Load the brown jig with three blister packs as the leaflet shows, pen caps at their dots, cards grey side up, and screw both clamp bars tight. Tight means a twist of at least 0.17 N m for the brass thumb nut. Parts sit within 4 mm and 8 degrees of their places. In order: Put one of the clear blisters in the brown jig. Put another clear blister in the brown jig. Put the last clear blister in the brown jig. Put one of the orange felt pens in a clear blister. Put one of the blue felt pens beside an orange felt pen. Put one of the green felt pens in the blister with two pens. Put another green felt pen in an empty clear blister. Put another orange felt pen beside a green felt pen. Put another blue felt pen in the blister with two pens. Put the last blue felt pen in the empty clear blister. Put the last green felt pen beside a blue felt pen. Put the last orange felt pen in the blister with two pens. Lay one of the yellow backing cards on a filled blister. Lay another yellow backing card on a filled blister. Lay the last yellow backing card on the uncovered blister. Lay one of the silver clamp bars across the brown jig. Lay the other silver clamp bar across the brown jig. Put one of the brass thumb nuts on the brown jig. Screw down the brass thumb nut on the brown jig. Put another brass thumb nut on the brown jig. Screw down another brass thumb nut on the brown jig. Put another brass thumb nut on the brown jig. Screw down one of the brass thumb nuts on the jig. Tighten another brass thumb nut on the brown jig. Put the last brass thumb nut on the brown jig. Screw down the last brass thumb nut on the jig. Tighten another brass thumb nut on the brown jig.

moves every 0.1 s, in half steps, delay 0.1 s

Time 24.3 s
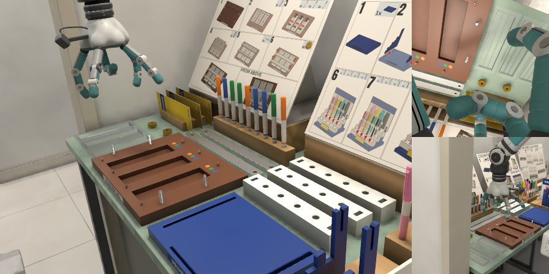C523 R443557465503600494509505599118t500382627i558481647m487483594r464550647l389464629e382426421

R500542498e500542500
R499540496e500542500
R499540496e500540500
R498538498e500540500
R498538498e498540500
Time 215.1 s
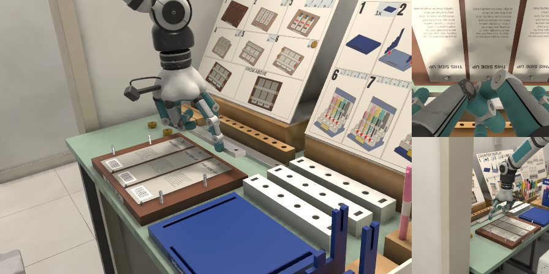C523 R480579437501600500539499592104t500529598i484505613m550570646r463553647l417476646e401454416

R413498442
R411498443
R413498446
R428502456
R446508464
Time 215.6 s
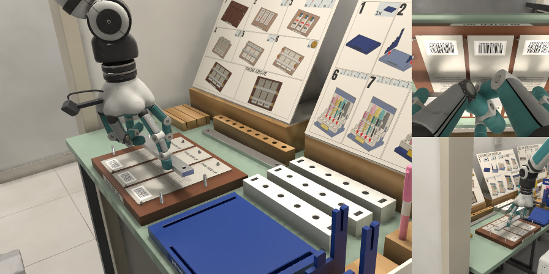C523 R456579422501600501539499592104t500529597i484505613m550570646r463553647l417476646e382447409

R469514480
R488516490
R495510497
hold
hold
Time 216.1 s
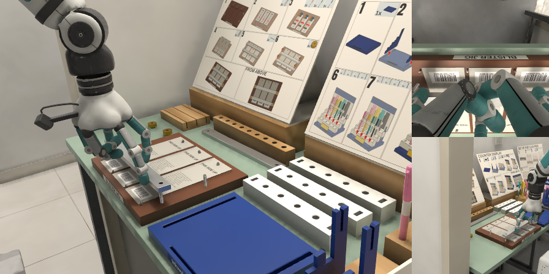C523 R448582417500600500539500592104t500529597i484505613m550570646r463553647l417476646e378446408

hold
R498502500503502495500
R496506499506504491500
R496506499506504491500
R498506498
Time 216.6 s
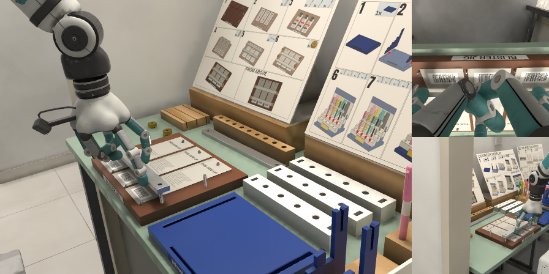C523 R448583418504600503540496592104t500529598i484505613m550570646r463552647l417476646e377446408

R500506498
R500506498
R500504498
hold
hold
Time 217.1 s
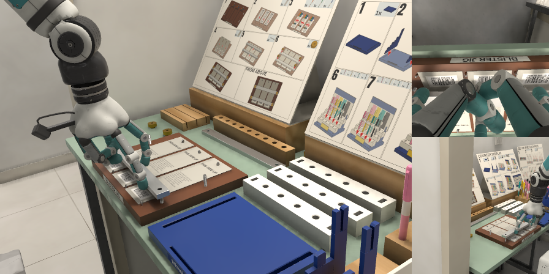C523 R448585418505600504540494591104t500529597i484505613m551570646r463553647l417476646e378446408

hold
R500498500
R502496502
hold
R498498500
hold
R498498498
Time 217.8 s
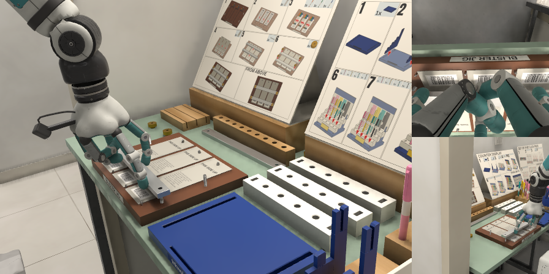C523 R448584418505600504541495591104t500529597i484505613m550570646r463553647l417476646e378446408

R497498496
hold
hold
R499498496
R501498496
hold
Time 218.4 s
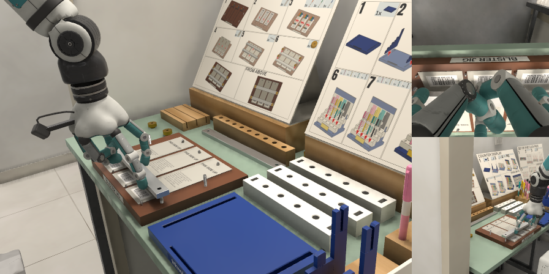C523 R448584417505600504541495591104t500529597i484505613m550570646r463553647l417476646e377446408

R502498500
R502498502
hold
R500500500
R498500500
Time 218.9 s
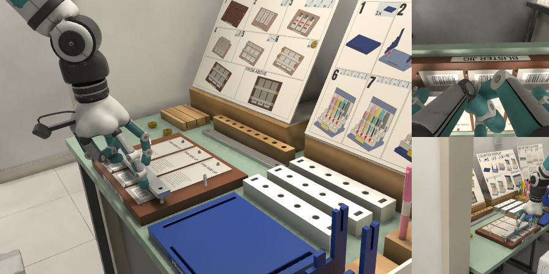C523 R448584418505600503541495591104t500529597i484505613m550570646r463553647l417476646e378446408

R498502498
hold
R498500498
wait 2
R502496500
R502496502
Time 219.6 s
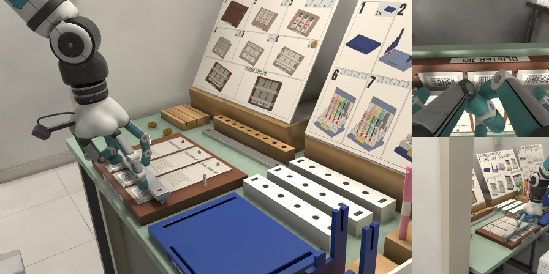C523 R448585418505600504541494591104t500529597i484505613m550571646r463553647l417476646e378446408

R500496502
R498498500
R496498501
R496498499500498500500
R495498497
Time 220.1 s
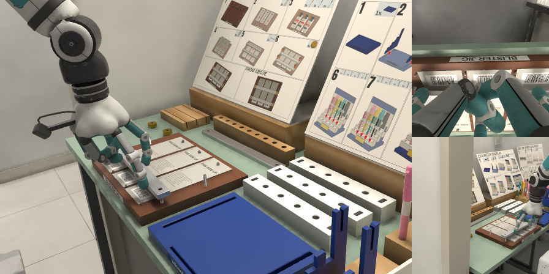C523 R448585418505600503541495591104t500529598i483505613m550570646r462552647l417476646e378446408

R497498496
R499498496
R501498496
hold
R504498497
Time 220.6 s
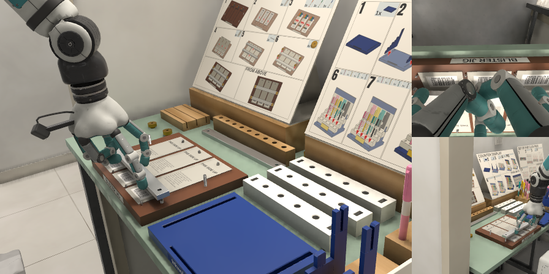C523 R448585417505600503540495592104t500529597i484505613m550570647r462552647l417476646e377446408

R504498499
hold
R500498502
R500498502
hold
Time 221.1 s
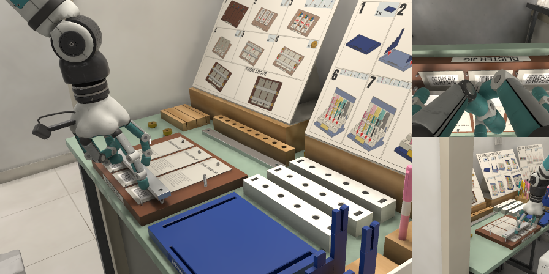C523 R448585417505600503540495591104t500529597i484505613m550570646r463553647l417476646e378446408

R498500498
hold
hold
hold
R500498500
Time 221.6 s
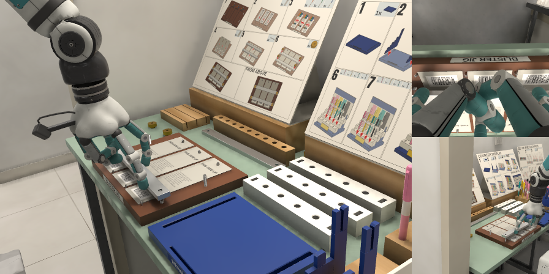C523 R448585418505600503540495591104t500529597i484505613m550570646r462553647l417476646e378446408

R502496502
R501496504
R498498502
R496498501
R494498499
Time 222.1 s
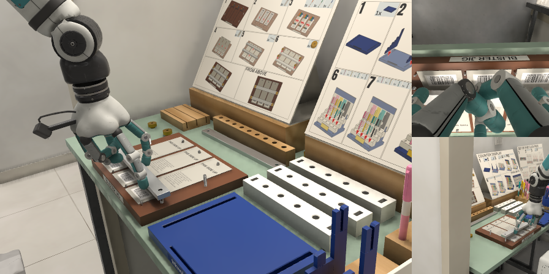C523 R448585418505600503540495591104t500529598i483505613m549570646r462552647l417475646e378446408

R493498497
R495498495
R499498494
R501498494
R503498495
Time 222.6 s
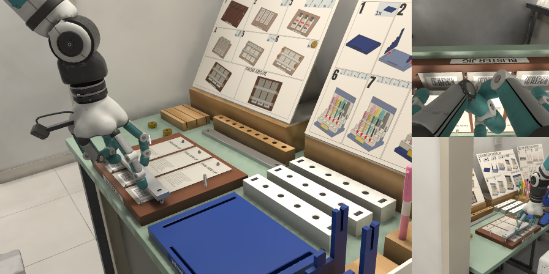C523 R447585417505600503540495592104t500529597i484505613m549570647r462552647l417476646e377446408

R504498497
R504498501
R504498501
R503498504
hold
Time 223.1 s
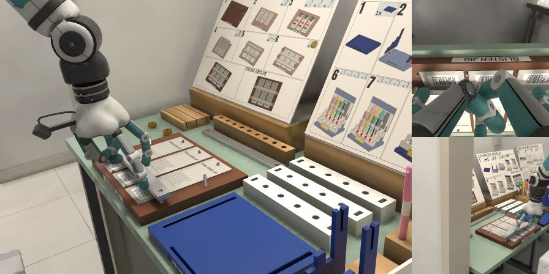C523 R448585417505600503540495591104t500529597i484505613m550571646r463553647l418476646e378446408

R498498500
R496500499
hold
hold
hold
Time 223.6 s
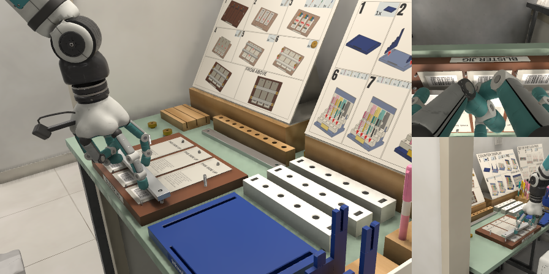C523 R448585418505600503540495591104t500529598i483505612m550571646r462553647l418476646e378446408

R500494498
R500492498
R500492498
R500494498500498500500
hold
hold
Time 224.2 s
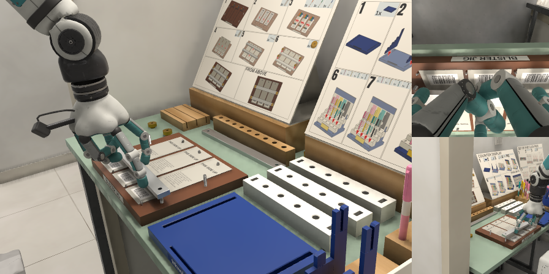C523 R448584418505600503540495592104t500529597i484505613m550571646r462553647l418476646e377446408

hold
R500496498498498502500
R500496498497498505500
R500498498
R498502498
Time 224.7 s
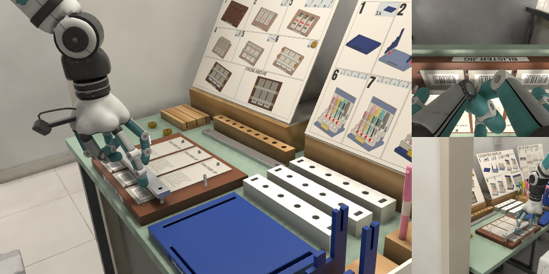C523 R448583417503600501539498592104t500529597i484505613m550571646r462553647l418476646e378446408

R498506498
R500506500
R500504500
R500502498
hold
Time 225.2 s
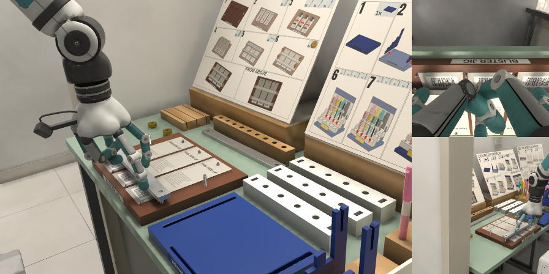C523 R448585417502600501539498592104t500529597i484505613m550571646r462553647l418476646e379446408

hold
hold
R498504500498500498500
R498510500
R498510500498500498500
R500508500
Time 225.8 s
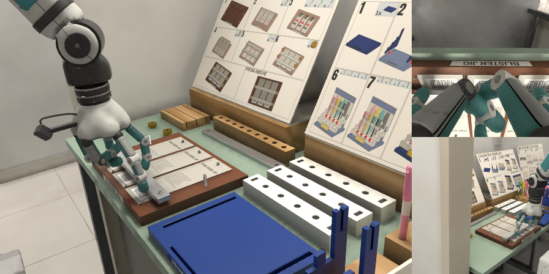C523 R447587417503600500539499592104t500529598i483505612m550571646r462553647l418476646e381446408

R500506498
hold
R500500498
hold
hold
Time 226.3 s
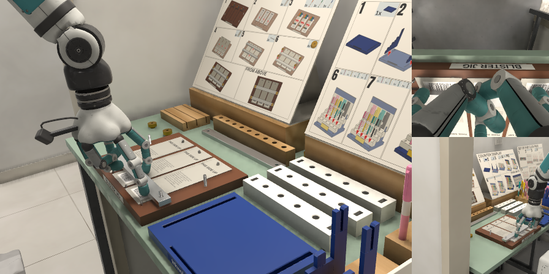C523 R448588417503600499539499592104t500529597i483505613m550570646r462553647l418476646e382447409

hold
hold
Rm501499500r505494500l501497501
Rm502498501r496505501l502495502
Rm502498501l503493501
Rr495507500l501496501
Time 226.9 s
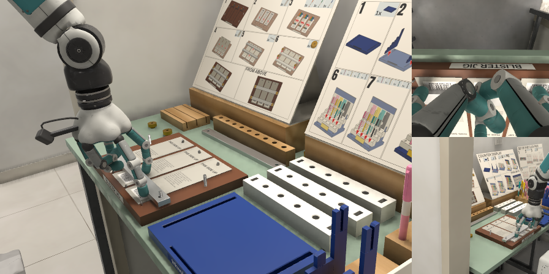C523 R448588417504600499539499592105t500529597i484505613m551569647r461554648l418472647e382447409

Rm499500500r495507500l500501500
Rr495506499l499504499
Rr496505499
Rr496505499
Rr497504500
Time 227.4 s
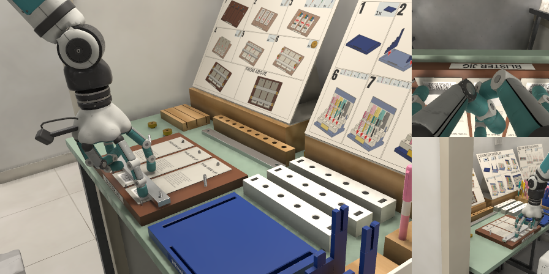C523 R448588417503600500539499592112t500529597i484505613m551569647r454563647l419473647e382447409

Rr497503500
Rm500501500r497503500
Rr497504500
hold
R500494500r499502499
R506462509
